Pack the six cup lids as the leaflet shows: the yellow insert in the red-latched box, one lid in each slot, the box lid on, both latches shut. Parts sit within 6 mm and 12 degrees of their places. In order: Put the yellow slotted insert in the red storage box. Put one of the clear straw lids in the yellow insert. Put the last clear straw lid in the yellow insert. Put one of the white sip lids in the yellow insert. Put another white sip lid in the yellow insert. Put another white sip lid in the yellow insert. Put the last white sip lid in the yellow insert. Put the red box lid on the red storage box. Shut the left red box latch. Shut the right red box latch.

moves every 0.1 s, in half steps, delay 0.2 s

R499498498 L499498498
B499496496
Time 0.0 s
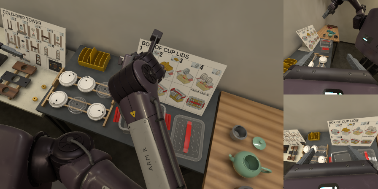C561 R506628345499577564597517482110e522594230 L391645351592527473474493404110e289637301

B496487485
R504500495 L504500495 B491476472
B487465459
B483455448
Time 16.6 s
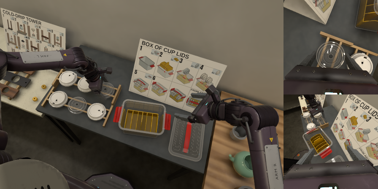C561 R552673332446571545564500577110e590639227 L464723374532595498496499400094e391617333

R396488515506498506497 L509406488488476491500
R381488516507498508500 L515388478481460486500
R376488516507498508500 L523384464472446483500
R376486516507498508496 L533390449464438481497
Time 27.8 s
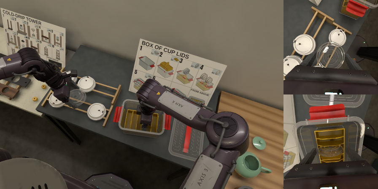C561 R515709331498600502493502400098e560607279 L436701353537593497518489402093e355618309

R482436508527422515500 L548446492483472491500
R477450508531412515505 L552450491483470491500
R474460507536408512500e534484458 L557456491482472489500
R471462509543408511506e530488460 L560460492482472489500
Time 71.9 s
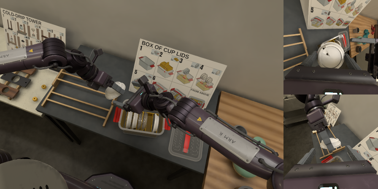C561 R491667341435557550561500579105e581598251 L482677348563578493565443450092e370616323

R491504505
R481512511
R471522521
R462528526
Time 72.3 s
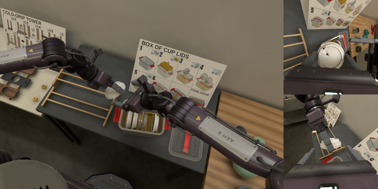C561 R489668342435557550561500579105e579598253 L482677348562578493565443450092e370616323

R462528526503498501500
R469524522
R480516513
R490508506500502500497
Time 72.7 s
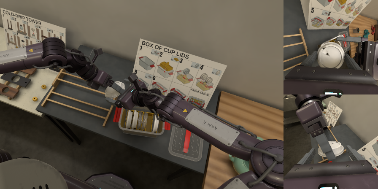C561 R481674348435557550560500580105e574602263 L482677349563578492565443450092e370616323

R496502500
hold
hold
R501498497500500500497
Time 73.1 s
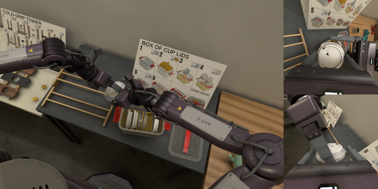C561 R479676349435557550561500579102e573603265 L482677348563578493565443450092e370616323

hold
R501498497500500500497
hold
R501500497500500500497 L500498496500500500497
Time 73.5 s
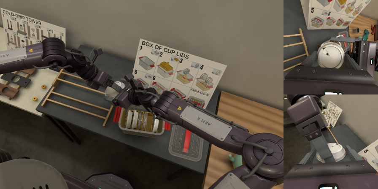C561 R479676349435557550561500579096e573603265 L482677348563578493565443450092e370616323

L500498496500500500508
R501498497500500500497 L501498497500500500516
Re496498505
L501498497
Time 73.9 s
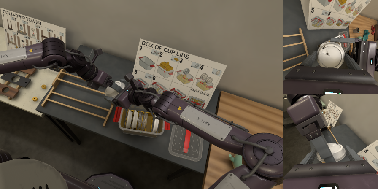C561 R480676349435557550561500579094e573603265 L482677348563578493565443450092e370616323

hold
L499498498
R501500497500500500497 L494488501
R503498496 L488476507502500499500
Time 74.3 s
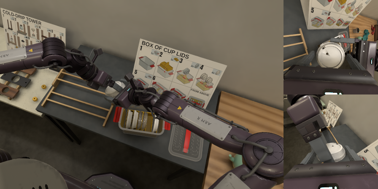C561 R480676349435557550561500579093e573602265 L482677348563578492565443450108e370616323

R510492490498502501500 L475462512503504498500
R521488484492508502500 L465454515510510497500
R531492478472522504500 L459464509518524492500
R541498475456536507497 L455484498530536488497
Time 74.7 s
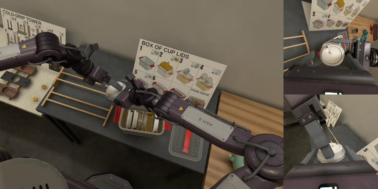C561 R483674347437559550565505576091e574601263 L476669352564577493561444443108e366615320

R546508476440554508500e494476494 L456510488539546483500
R546516479431566509500e483474507 L462530478545550482500
R547522481430574507500 L471546468548552480500
R548520480435580502500 L479558462550550479500
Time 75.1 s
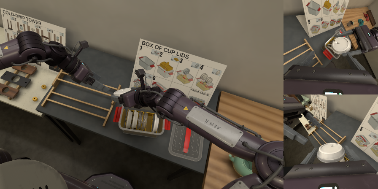C561 R493677343452577542587537532090e574597261 L467672349571570492528461412105e356618311

R551518476440586499500 L487564457548546480500
R551518476445588496500e468486529 L495564455545540482500
R549518477452590492500e464486534 L500550463534530488500
R549518477459594488500e460492536 L501534477521518493500
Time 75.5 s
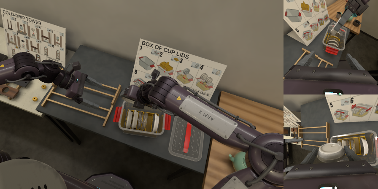C561 R502681339473592529586536465090e569594265 L464685341577563491496490401105e350623303

R549518477466596485500e460500539 L502518487510508497500
R551516476470596480500e456502541
R548514475477594479500e451496539
R542512477483588478500e443484534
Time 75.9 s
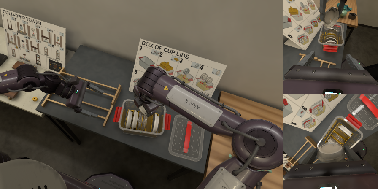C561 R513685334499599512540512409090e561593272 L464690338578562490487500401105e350624303

R533508481489566481497e445476524
R523504487494542485500e459484516
R511500491498522492500e478496510
hold
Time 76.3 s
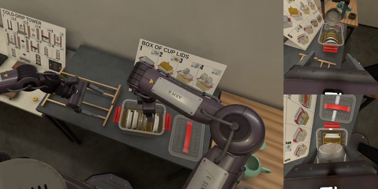C561 R520687331516599499490501400090e551589277 L464690338578562490487500401105e350624303

hold
L501498497
R501500497
hold
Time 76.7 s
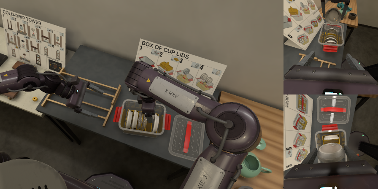C561 R521687330517598498487501401090e551589277 L464690338578562490487500401105e350624303

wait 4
L503498496
hold
hold
hold
R501518497
R501540497
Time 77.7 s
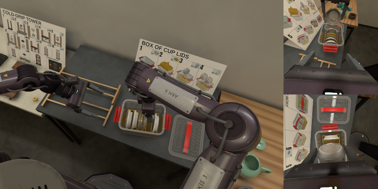C561 R521687331517598498487501401089e551589277 L465690338578562490487500401105e350624303

R501558497498500497500
R502568499499500494500
R501566497500500496500 L501500497
R501558497501500502500
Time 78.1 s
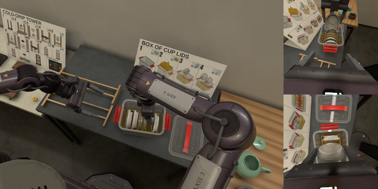C561 R521697331519598497487500401089e549596282 L465690338578562490487500401105e350624303

R501548497503500514500e522528499
R503538496504500528500e549524482
R503530496504500532500e557528475
R501530497504500528500e548526475
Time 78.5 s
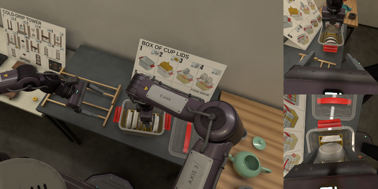C561 R521710331510600498487500401089e554602282 L464690338578562490487500401105e350623303

R499530498503500514500
R501530497
R499524498501500497500
R499520498
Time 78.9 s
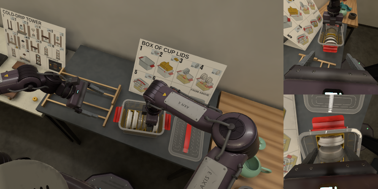C561 R521717330497600500487500401089e560607279 L465690338578562490487500401105e350624303

R501516497501500497500
R501514497499500498508
R501508497
hold
